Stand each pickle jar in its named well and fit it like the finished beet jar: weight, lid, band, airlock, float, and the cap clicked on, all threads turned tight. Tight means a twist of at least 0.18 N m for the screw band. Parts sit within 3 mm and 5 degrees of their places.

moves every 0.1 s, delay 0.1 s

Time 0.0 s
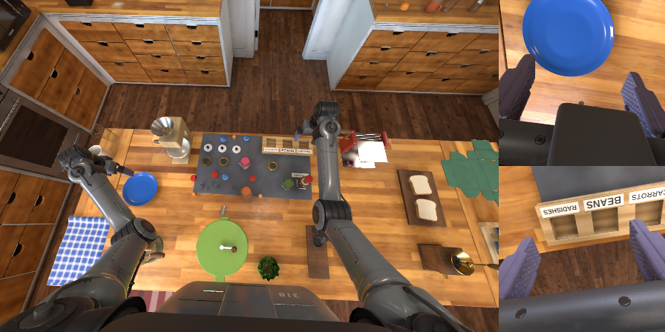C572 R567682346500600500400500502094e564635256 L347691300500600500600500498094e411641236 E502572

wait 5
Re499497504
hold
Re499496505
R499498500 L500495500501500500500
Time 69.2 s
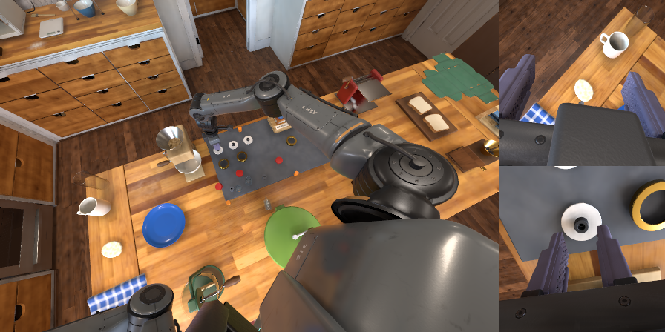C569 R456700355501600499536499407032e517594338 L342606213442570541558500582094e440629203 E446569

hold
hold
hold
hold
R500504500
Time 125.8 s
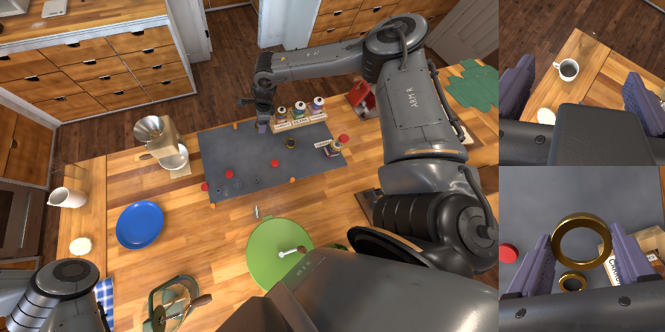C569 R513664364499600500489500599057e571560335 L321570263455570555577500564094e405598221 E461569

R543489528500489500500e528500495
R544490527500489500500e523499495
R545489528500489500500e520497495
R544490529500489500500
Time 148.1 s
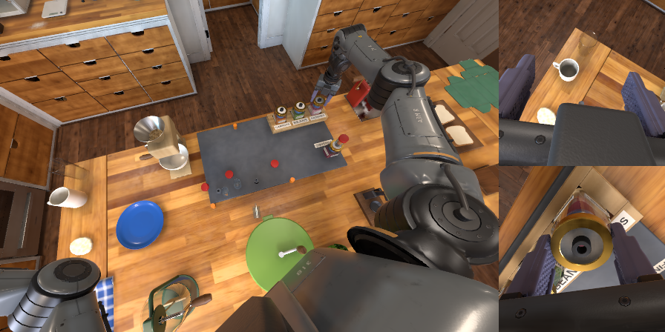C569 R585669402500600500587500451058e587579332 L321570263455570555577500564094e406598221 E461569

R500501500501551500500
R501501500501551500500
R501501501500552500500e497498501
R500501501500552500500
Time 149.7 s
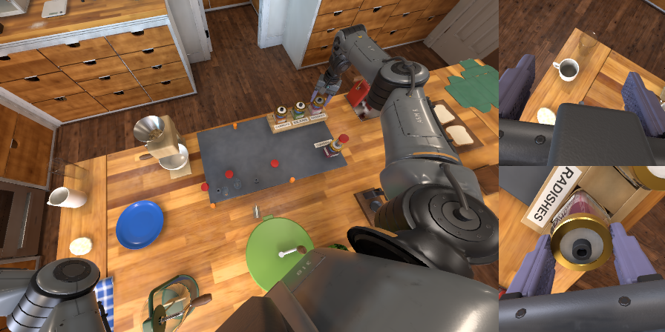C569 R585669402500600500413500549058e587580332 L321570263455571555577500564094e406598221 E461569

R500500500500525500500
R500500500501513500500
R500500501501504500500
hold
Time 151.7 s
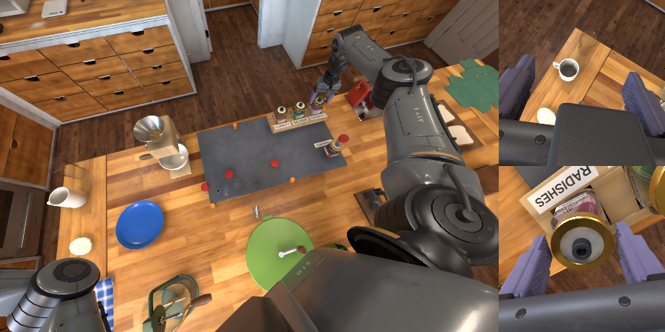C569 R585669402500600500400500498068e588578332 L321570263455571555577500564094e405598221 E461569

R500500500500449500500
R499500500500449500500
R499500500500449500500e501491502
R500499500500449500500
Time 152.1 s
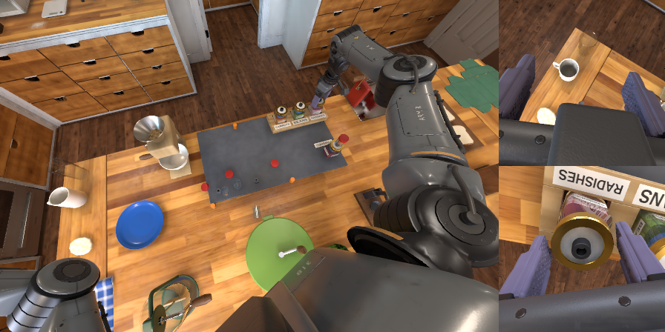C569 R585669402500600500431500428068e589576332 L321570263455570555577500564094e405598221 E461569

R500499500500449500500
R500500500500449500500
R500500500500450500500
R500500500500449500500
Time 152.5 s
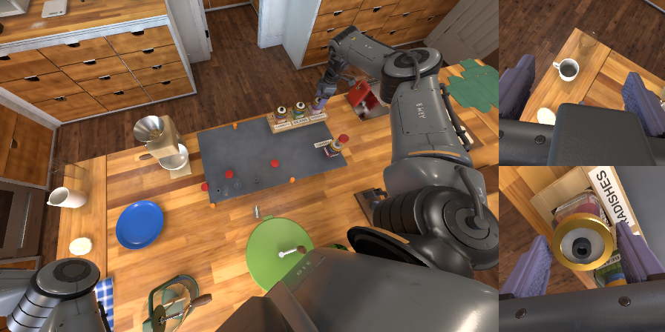C569 R585669402500600500502500400068e589573332 L321570263455571555577500564094e405598221 E461569

R500500500500449500500e500499500
R500500500500450500500
R500500500500452500500e500500500
R500499500500456500500
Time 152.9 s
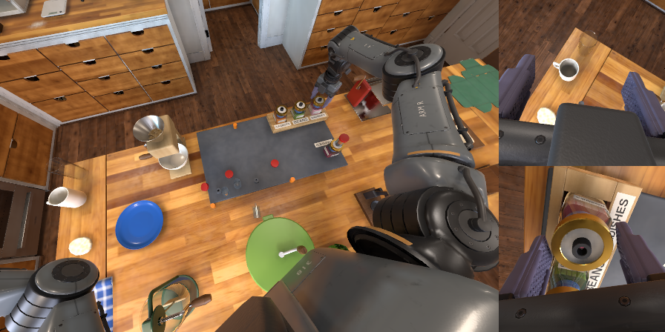C569 R585668401500600500572500430068e589571332 L321569263455571555577500564094e405598221 E461569

R500500500500466500500e500502499
R500500500500478500485
R501500500500489500500
hold
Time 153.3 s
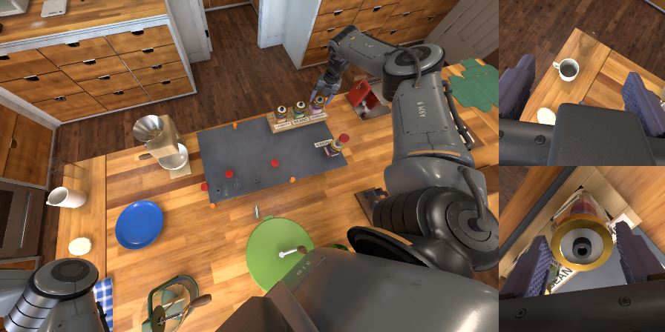C569 R585668401500600500595500469068e589571332 L321569263455571555577500564094e405597221 E461569

R500500500
hold
hold
R500500500500502500494
R500500500500508500500
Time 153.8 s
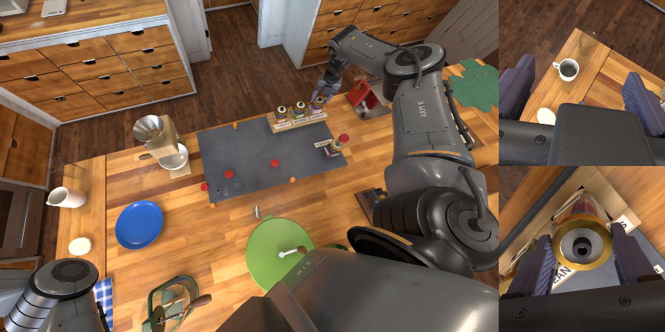C569 R585668402500600500595500470058e589571332 L321569263455571555577500564094e405597221 E461569

R500500500500516500500
R499500500500528500500
R500500500500538500500
R500501500500544500500
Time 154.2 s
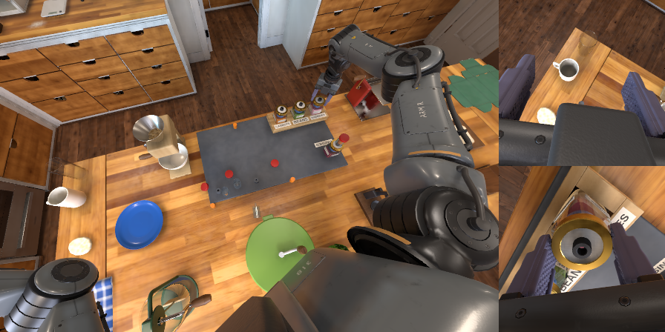C569 R585668402500600500584500446058e589572332 L321569263455571555577500564094e405597221 E461569

R499501500500548500500
R499501500500550500500
R499501500500549500500
R499501500500549500500
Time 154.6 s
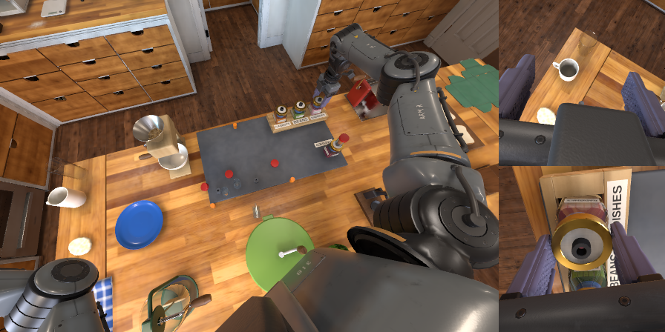C569 R585668401500600500527500404058e589575332 L321569263455571555577500564094e405597221 E461569

R499501500500550500500
R499501501500550500500
R499501501501549500500
R499501501501549500500
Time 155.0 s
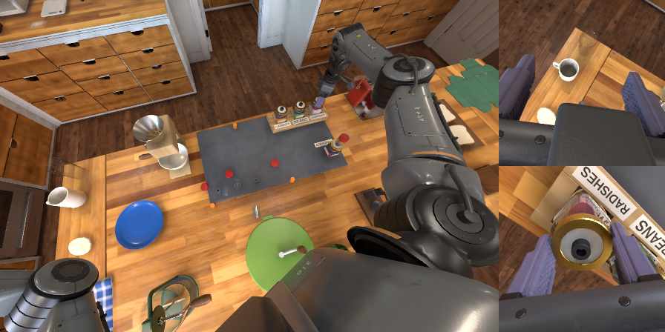C569 R585668401500600499453500412058e587578332 L321569263455571555577500564094e405597221 E461569

R500501501500550500500
R500501501500550500500e496500500
R500501501501549500500
R500501501501549500500e503500499
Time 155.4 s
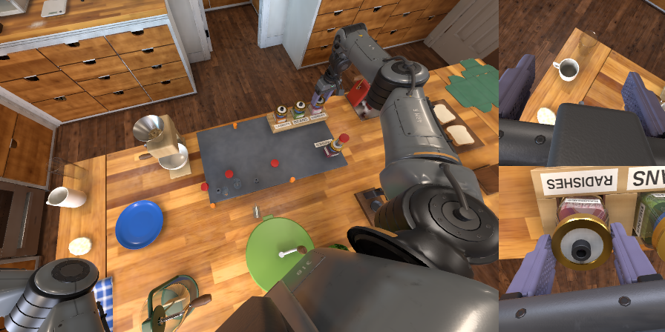C569 R585668401500600499405500469058e587579332 L321569263455570555577500564094e405597221 E461569

R500501501500550500500
R500500500500548500500e499500500
R499500499500543500500
R499500500500534500504
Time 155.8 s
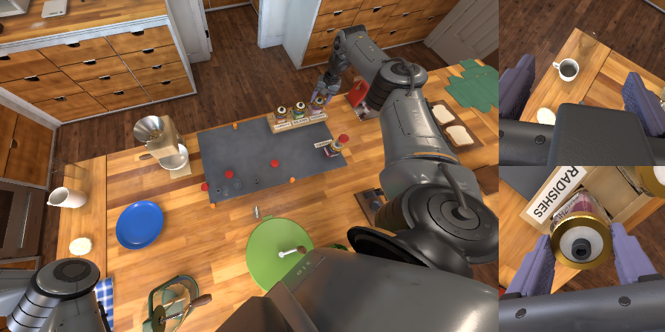C569 R585669401500600500412500547058e587580331 L321570263455570555577500564094e405598221 E461569

R500501500500523500504
R500500500500514500500
R499500500500507500504
R500500500500504500500
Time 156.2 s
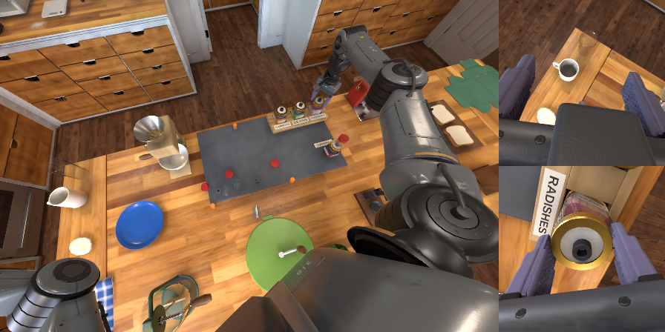C569 R585669401500600500429500571058e587581331 L321570263455571555577500564094e405598221 E461569

R500500501500504500500
hold
hold
R499500500
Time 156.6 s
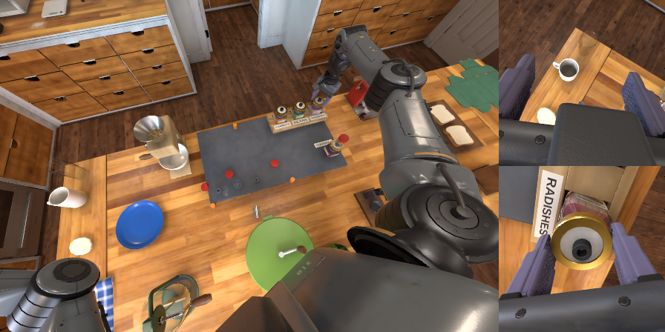C569 R585669401500600500432500573058e586581332 L321570263455571555577500564094e405598221 E461569

hold
hold
R499500500500499500500
R499499500500496500500
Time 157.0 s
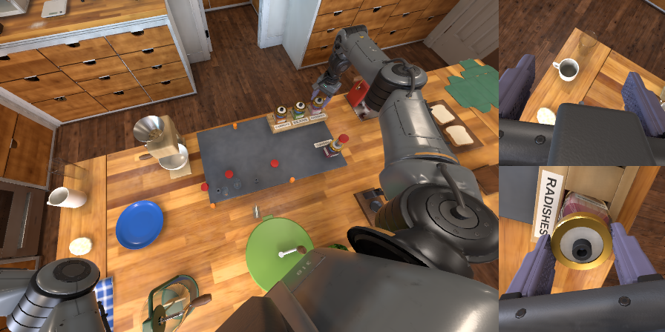C569 R585669401500600500432500573058e587581332 L321570263455571555577500564094e405598221 E461569

R499499500500494500500
R500499500500495501510
R500499500500497501500
hold
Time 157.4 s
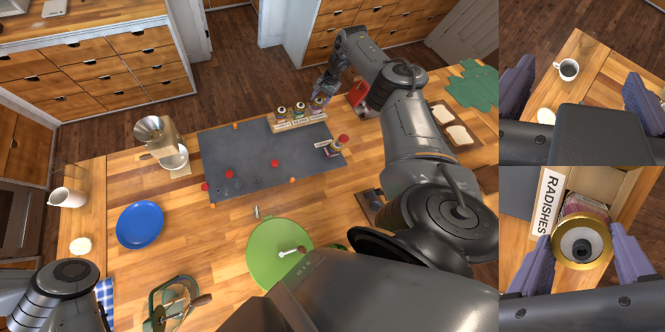C569 R585669401500600500426500568059e587581331 L321570263455571555577500564094e405598221 E461569

hold
R501498500
R501493500
R500487500
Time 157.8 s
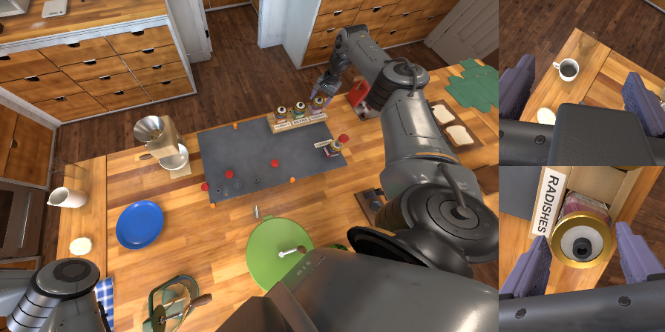C569 R585668402500600500426500568068e587580331 L321570263455570555577500564094e405598221 E461569

R499484499
R497484497500498500484
R490488489500492500500e521490495
R480492480500485500500e528491491
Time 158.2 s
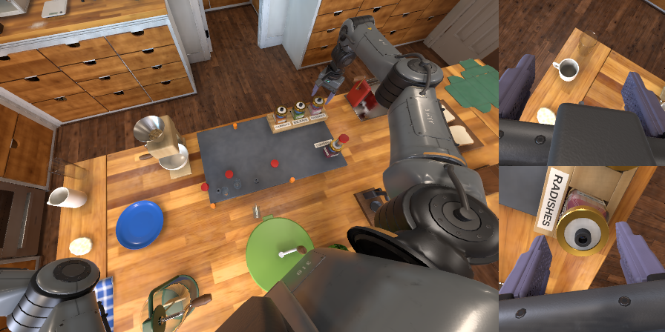C569 R584662400500600500424500565068e591577331 L321570263455571555577500564094e405598221 E461569

R472496470500479500500e529494489
R466498465499475500500
R464499463499474500500
R464500463500474500500
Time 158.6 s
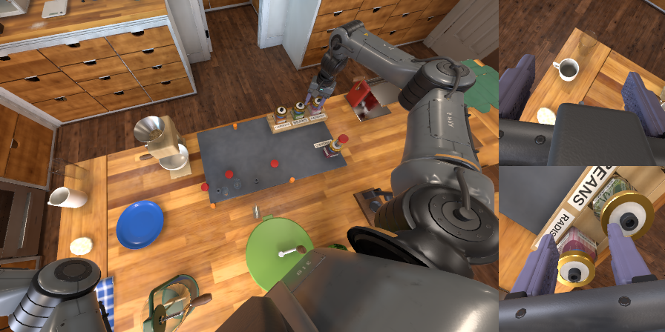C569 R571660387500600500407500537052e603575326 L321571263455571555577500564094e406598221 E461569

R464500463500473501500
R464500463499473501500
R464501464499474500500
R464501464499474500500
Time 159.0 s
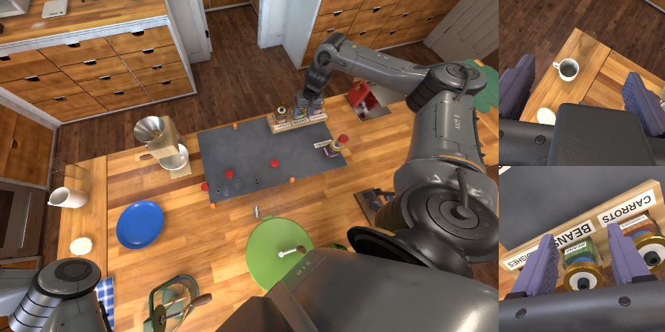C569 R555660371500600500400500497052e607575323 L321571263455571555577500564094e406598221 E461569

R464501463499474500500e492499505
R464500463500474500500e489493507
R464500464500473500500e483491510
R464501464499474500500e479490511
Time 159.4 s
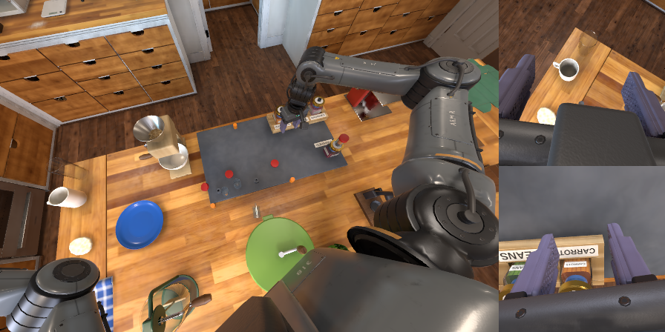C569 R539660354500600501410501457052e604573326 L321570263455571555577500564094e405598221 E461569

R465501464499474500500e477487511
R465500464500474501500e473485511 Le500500499
R465500464500474500500e469490512
R464501463499474500500e464491511
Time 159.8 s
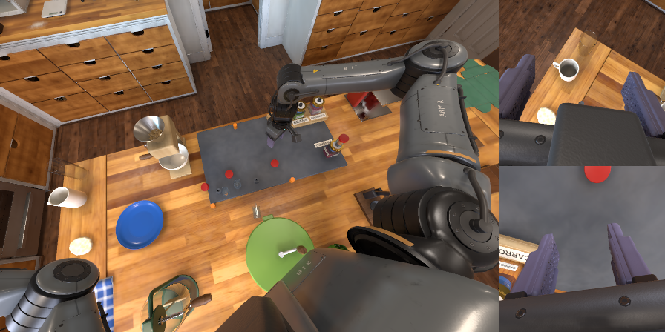C569 R523660338500600501434501425052e593568331 L321570263455570555577500564094e405598221 E461569

R464501463499474500500e461490510
R465500464500473500500e459493508
R465501464500473500500e458499506
R464501464499474500500e454499503
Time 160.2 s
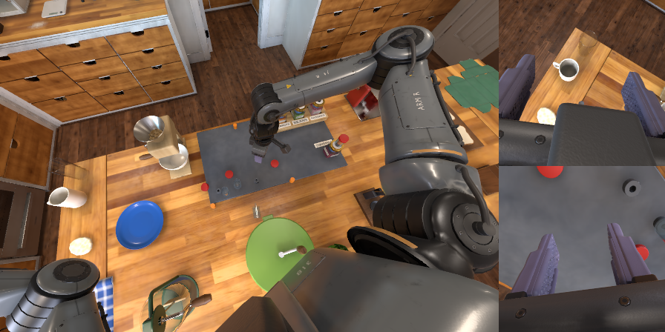C569 R507661321500600501471501404052e575564335 L321570263455571555577500564094e405598221 E461569

R464503464499474500500
R465504464500474500500
R467508466500476500500
R470510470500479501500
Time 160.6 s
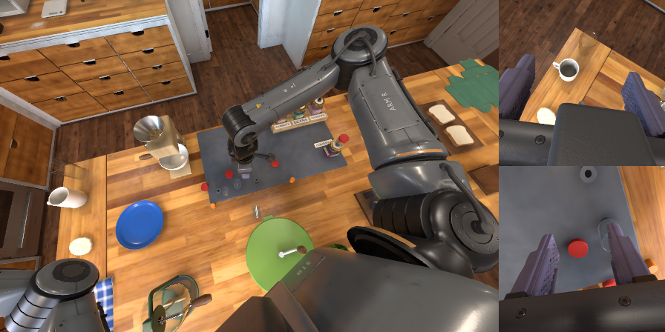C569 R491662305501600500511500401052e554565335 L321570263455571555577500564094e405598221 E461569

R480511479500485501500
R490511489500492500500
R497507497
R499502500
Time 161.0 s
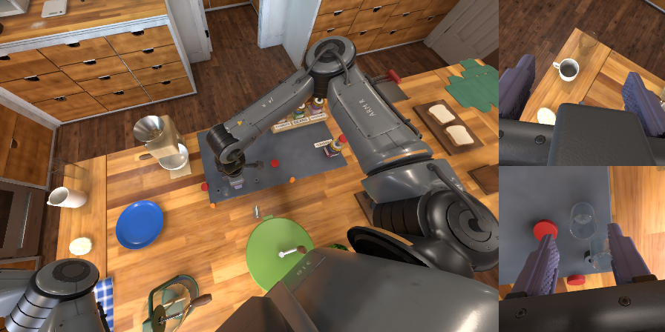C569 R484667297500600500530500405052e540568333 L321570263455571555577500564094e405598221 E461569

hold
R500500500
R500501500
R500507500e498501500
R501514500e497505499
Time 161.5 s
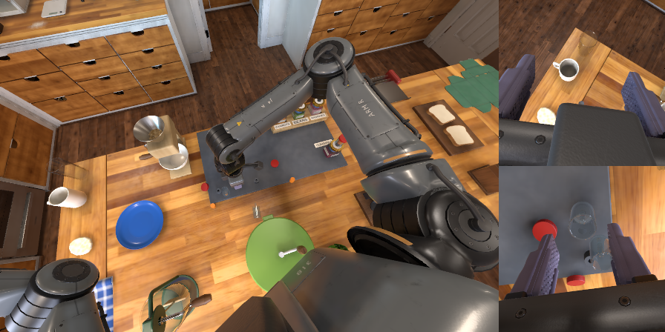C569 R483667297500600500529500404052e540569332 L321570263455571555577500564094e405598221 E461569

R501520499
R500524500
R500522500
R500516500
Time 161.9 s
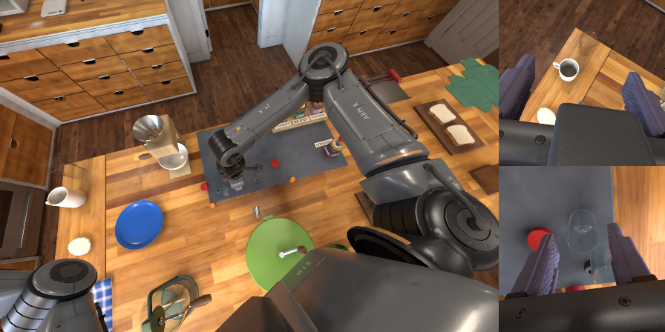C568 R486673299500600500530500405052e541571333 L324567263455571554577500564094e408596222 E461569

R500509500
hold
R500500500
R500499500500500500478
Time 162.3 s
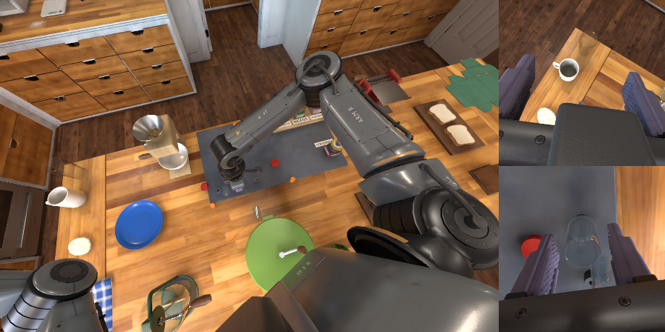C568 R486678299500600500530500405052e540574333 L324567263455571554577500564094e408596222 E461569

hold
R500500500
hold
hold
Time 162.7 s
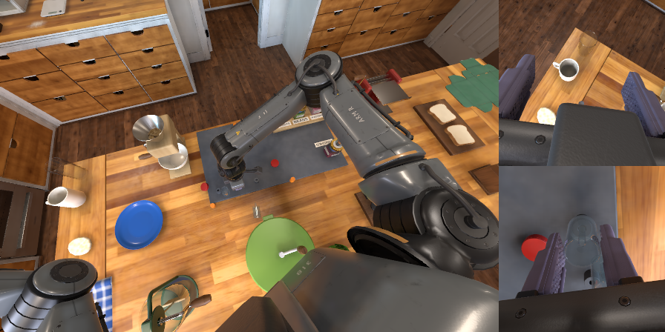C568 R486678299500600500530500405033e540574333 L324567263455571554577500564094e408596222 E461569

hold
R500499500
R500493500
R500486501
R502478504
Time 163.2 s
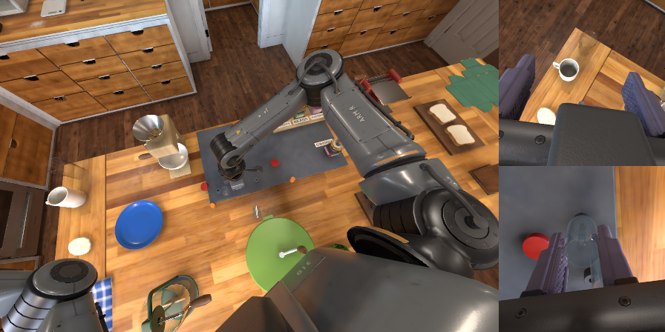C568 R486675299500600500530500405033e540573333 L324567263455571554577500564094e408596222 E461569

R507472509e515481505
R516472519e526477507
R523476529
R528481535
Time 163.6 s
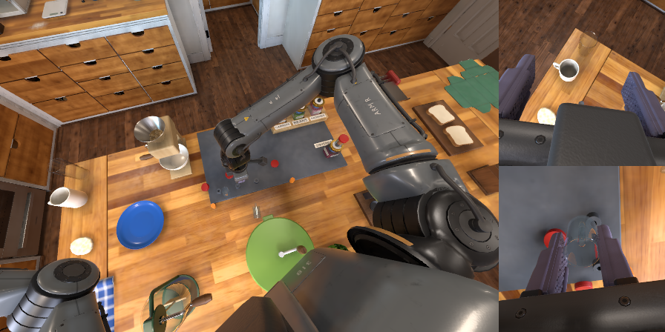C569 R488667304500600500529500404033e545568334 L321570263455570555577500564094e406598221 E461569

R530484537
R530488538
R530490538e541492499
R531491538e540491497
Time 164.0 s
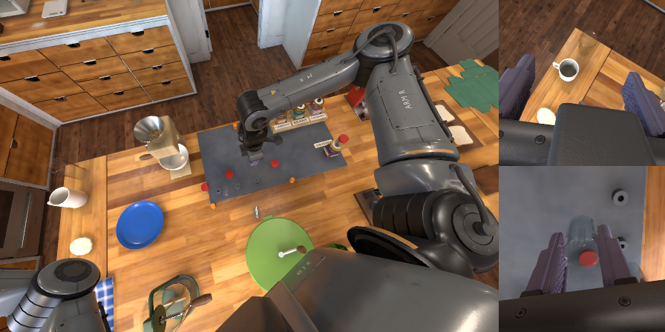C569 R502660320500600500530500404033e565563336 L321570263455570555577500564094e405598221 E461569

R531492539500500500500
R530492539
R530492538
R531492538
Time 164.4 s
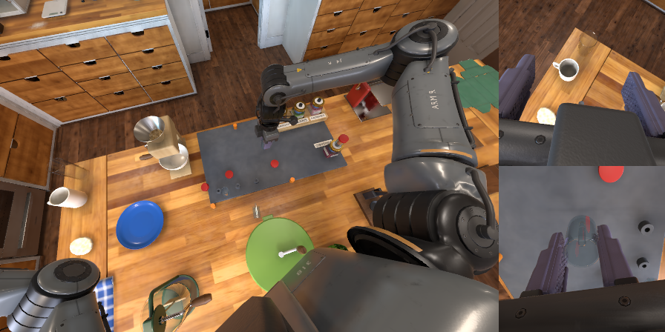C569 R515656338500600500530500404033e582561334 L321570263455570555577500564094e405598221 E461569

R531492538
R530492539e519496493
R530492539
R530491538
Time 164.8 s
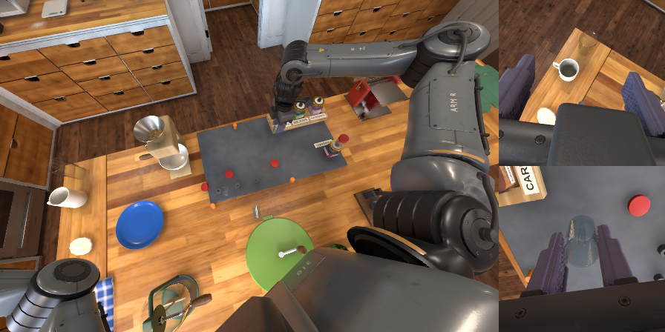C569 R531652357500600500530500404033e594560330 L321570263455571555577500564094e405598221 E461569

R531491538
R531492539
R530492539
R530493539e499495500
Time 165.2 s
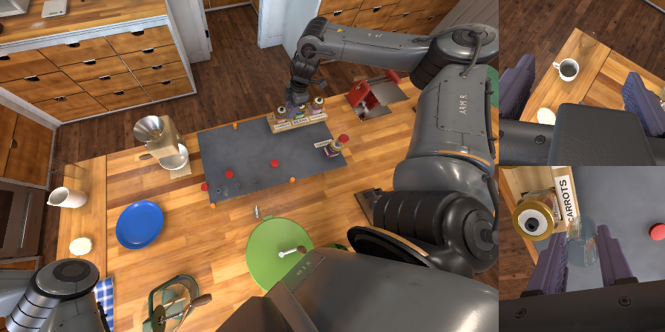C569 R543649372500600500530500404033e598560328 L321570263455570555577500564094e405598221 E461569

R530494538
R529495537
R526497533
R519500524
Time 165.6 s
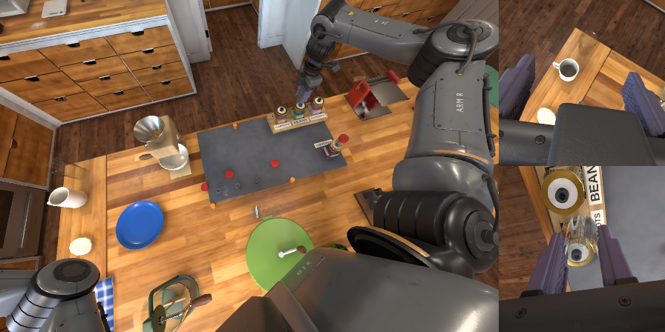C569 R556646389500600500530500404033e595559329 L321570263455570555577500564094e405598221 E461569

R511503514
R505503506
hold
hold
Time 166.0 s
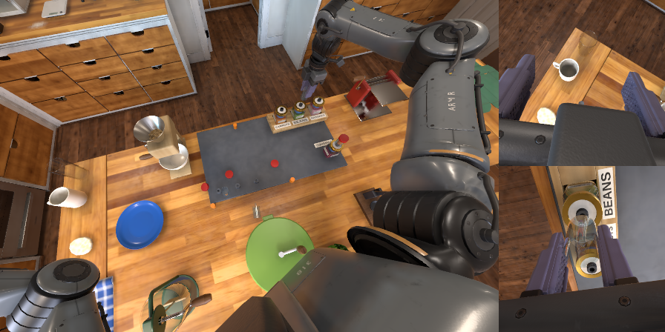C569 R561647394500600500530500404033e592559331 L321570263455571555577500564094e405598221 E461569

R500500500
R500501500
R500506500
R499511499
R499513499
R499514500
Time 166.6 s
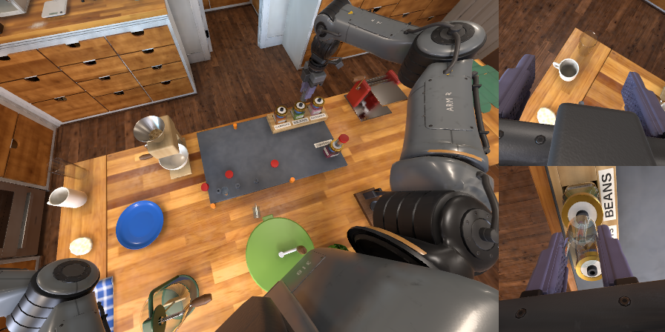C569 R560650394500600500530500404033e591561331 L321570263455571555577500564094e405598221 E461569

R500513500
R500511500
R501510500
R501509500
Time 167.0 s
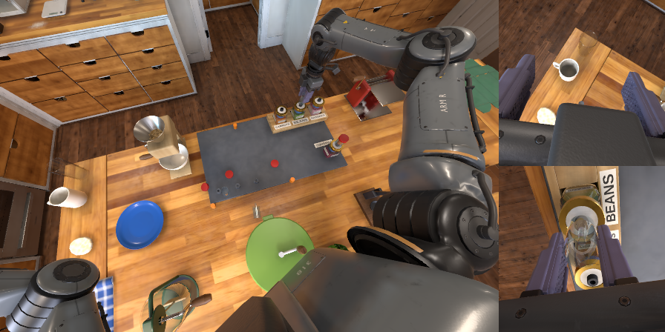C569 R560655394500600500530500404033e591563331 L321570263455571555577500564094e405598221 E461569

hold
R500502500
hold
hold
R500502500500500500512
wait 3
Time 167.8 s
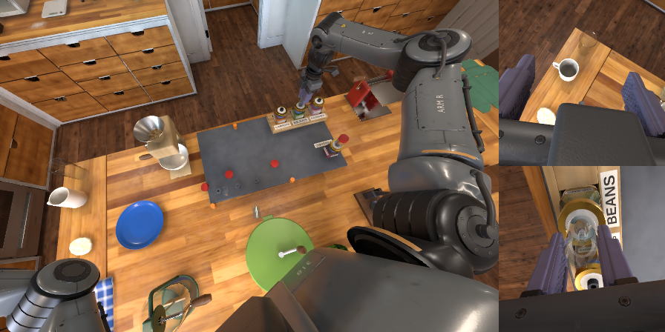C569 R561657394500600500530500404033e590564331 L321570263455571555577500564094e405598221 E461569

hold
hold
R500496501
R500488500
